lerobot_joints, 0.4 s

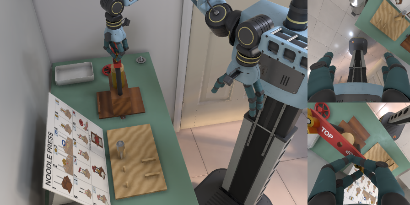R joints 48 118 -60 106 106 -76 -111, 294 -561 343, 1 1 -100, -21 98 1, 0, tips 20 -16 129, 19 -6 121, -19 18 130, -19 2 123. L joints 123 18 -88 115 -57 87 7, 285 -13 472, 0 0 -100, 0 -100 0, 112, tips 19 66 131, 19 -66 131, -19 -66 131, -19 66 131. Torso joints 901. Base. Camera 906 263 1083, -50 -50 -71, -71 70 1
{"right_j1.pos": 47.7, "right_j2.pos": 117.8, "right_j3.pos": -60.2, "right_j4.pos": 106.2, "right_j5.pos": 105.9, "right_j6.pos": -76.3, "right_j7.pos": -110.8, "right_grip.pos": 0, "right_thumb_x.pos": 20.2, "right_thumb_y.pos": -16.2, "right_thumb_z.pos": 128.6, "right_index_x.pos": 18.6, "right_index_y.pos": -5.8, "right_index_z.pos": 120.6, "right_middle_x.pos": -18.6, "right_middle_y.pos": 18.4, "right_middle_z.pos": 130.1, "right_ring_x.pos": -18.6, "right_ring_y.pos": 1.9, "right_ring_z.pos": 122.7, "left_j1.pos": 122.7, "left_j2.pos": 18.1, "left_j3.pos": -88.5, "left_j4.pos": 115.3, "left_j5.pos": -56.8, "left_j6.pos": 87.3, "left_j7.pos": 6.8, "left_grip.pos": 100, "left_thumb_x.pos": 18.6, "left_thumb_y.pos": 66.1, "left_thumb_z.pos": 131.0, "left_index_x.pos": 18.6, "left_index_y.pos": -66.1, "left_index_z.pos": 131.0, "left_middle_x.pos": -18.6, "left_middle_y.pos": -66.1, "left_middle_z.pos": 131.0, "left_ring_x.pos": -18.6, "left_ring_y.pos": 66.2, "left_ring_z.pos": 131.0, "t1.pos": 901.3, "forward.pos": 0.0, "left.pos": 0.0, "turn_left.pos": 0.0}

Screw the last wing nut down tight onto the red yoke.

{"right_j1.pos": 42.8, "right_j2.pos": 119.1, "right_j3.pos": -57.6, "right_j4.pos": 105.9, "right_j5.pos": 108.2, "right_j6.pos": -73.9, "right_j7.pos": -52.5, "right_grip.pos": 0, "right_thumb_x.pos": 18.2, "right_thumb_y.pos": 10.6, "right_thumb_z.pos": 113.6, "right_index_x.pos": 19.6, "right_index_y.pos": -19.8, "right_index_z.pos": 109.6, "right_middle_x.pos": -17.6, "right_middle_y.pos": -26.6, "right_middle_z.pos": 95.1, "right_ring_x.pos": -17.6, "right_ring_y.pos": 22.9, "right_ring_z.pos": 105.7, "left_j1.pos": 122.7, "left_j2.pos": 17.9, "left_j3.pos": -88.5, "left_j4.pos": 115.1, "left_j5.pos": -56.9, "left_j6.pos": 87.3, "left_j7.pos": 6.8, "left_grip.pos": 100, "left_thumb_x.pos": 18.6, "left_thumb_y.pos": 66.1, "left_thumb_z.pos": 131.0, "left_index_x.pos": 18.6, "left_index_y.pos": -66.1, "left_index_z.pos": 131.0, "left_middle_x.pos": -18.6, "left_middle_y.pos": -66.1, "left_middle_z.pos": 131.0, "left_ring_x.pos": -18.6, "left_ring_y.pos": 66.2, "left_ring_z.pos": 131.0, "t1.pos": 901.4, "forward.pos": 0.0, "left.pos": -0.1, "turn_left.pos": 0.0}
